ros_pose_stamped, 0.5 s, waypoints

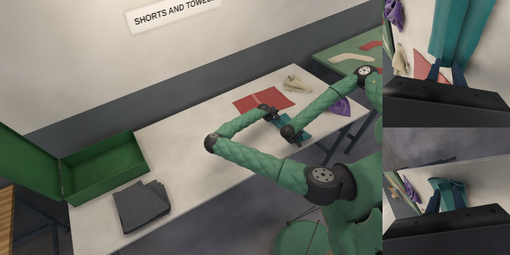R 580 28 47, 23 -63 -74, -26 69 -67, 29. L 799 106 46, 23 -63 -74, -25 69 -67, 28. Base. Camera -299 732 1317, 66 1 -75, -11 -99 -11
right_pose: {position: {x: 0.5800, y: 0.0283, z: 0.0473}, orientation: {x: -0.165, y: 0.918, z: -0.355, w: 0.063}}
right_gripper: {position: 0.0289}
left_pose: {position: {x: 0.7986, y: 0.1061, z: 0.0458}, orientation: {x: -0.163, y: 0.918, z: -0.356, w: 0.063}}
left_gripper: {position: 0.0283}
base: {forward: 0.0000, left: 0.0000, turn_left: 0.000}

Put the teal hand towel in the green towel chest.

right_pose: {position: {x: 0.5633, y: 0.0605, z: 0.1099}, orientation: {x: -0.172, y: 0.959, z: -0.221, w: 0.042}}
right_gripper: {position: 0.0469}
left_pose: {position: {x: 0.7908, y: 0.1433, z: 0.1093}, orientation: {x: -0.172, y: 0.959, z: -0.220, w: 0.040}}
left_gripper: {position: 0.0473}
base: {forward: 0.0001, left: -0.0002, turn_left: -0.001}
